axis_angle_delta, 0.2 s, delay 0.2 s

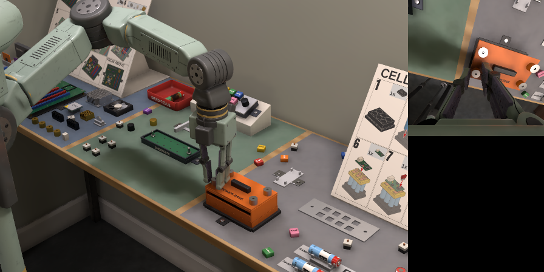R 444 -415 74, 0 0 -100, -5 -100 0, 23. Base. Camera -648 -953 856, 78 40 -49, 43 -90 -5

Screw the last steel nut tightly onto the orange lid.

position: 0.0 0.0 0.0; rotation: 0.00 0.00 1.00 43.3; gripper: 0.8
